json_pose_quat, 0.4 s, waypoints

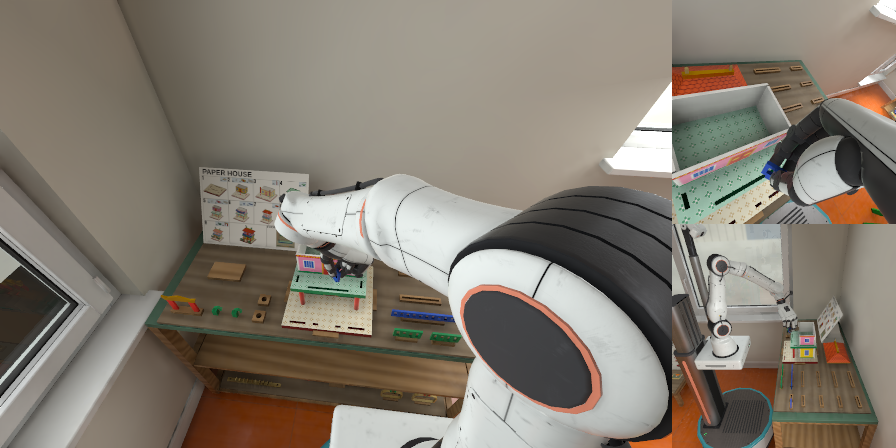R 484 213 991, -2 16 -99, 58 -80 -14, 1, tips 21 56 176, 34 79 178, 9 77 178, -14 61 80, -31 59 72. Base. Camera 22 166 1615, 71 8 -70, 11 -99 0
{"arm": {"position": [0.484, 0.213, 0.991], "rotation": [0.080, -0.949, -0.305, -0.016], "gripper": 0.001, "thumb": [0.021, 0.056, 0.176], "index": [0.034, 0.079, 0.178], "middle": [0.009, 0.077, 0.178], "ring": [-0.014, 0.061, 0.080], "little": [-0.031, 0.059, 0.072]}, "base": [0.000, 0.000, 0.000]}

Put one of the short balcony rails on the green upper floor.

{"arm": {"position": [0.487, 0.302, 0.961], "rotation": [0.035, -0.993, -0.092, -0.065], "gripper": 0.000, "thumb": [0.023, 0.075, 0.170], "index": [0.032, 0.070, 0.175], "middle": [0.008, 0.069, 0.173], "ring": [-0.014, 0.060, 0.080], "little": [-0.030, 0.059, 0.073]}}
